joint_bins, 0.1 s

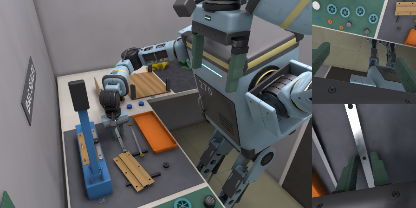R joints 89 42 -90 100 77 -83 -31, 455 -206 845, -9 -1 -100, 100 0 -9, 24. L joints 170 52 -105 101 134 -115 54, 335 289 1344, 0 0 -100, 0 -100 0, 110. Torso joints 466. Base. Camera 592 634 1529, -31 -79 -53, -93 37 -1

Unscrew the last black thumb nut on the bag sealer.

134 130 129 132 133 125 141 84 128 128 128 128 128 128 128 255 128 128 128 128
